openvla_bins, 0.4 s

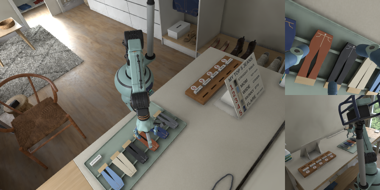R 31 227 993, 16 81 56, -76 47 -46, 84, tips 0 -50 146, 43 25 147, -43 25 146. Base. Camera 1001, -15 -66 -74

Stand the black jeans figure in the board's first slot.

90 170 131 163 111 114 151 128 128 128 128 128 128 128 128 128 128 128 128
